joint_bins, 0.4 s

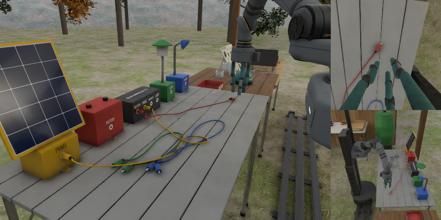R joints 50 9 54 81 -14 52 151, 393 -494 870, 0 0 -100, -68 -73 0, 40. Torso joints 789. Base. Camera 217 628 1195, 42 -83 -36, -89 -45 0

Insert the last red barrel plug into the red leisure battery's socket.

126 129 123 135 129 123 130 80 128 127 87 128
